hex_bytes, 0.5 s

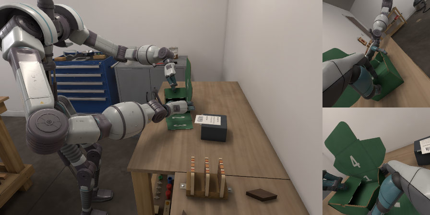R 64 516 1022, 0 47 88, 100 0 0, 119, tips 22 -22 147, 29 140 146, 6 139 151. L 57 479 1194, 28 94 -22, -1 23 97, 12, tips 22 -36 152, 23 -81 153, 9 -55 80. Base. Camera 559, -3 45 89, 100 6 0

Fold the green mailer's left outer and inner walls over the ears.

8008008008008008000027F780D80C8057EC80E8008008008A08058BC4647DC902E727F48157F38027F77F7800800800800800800
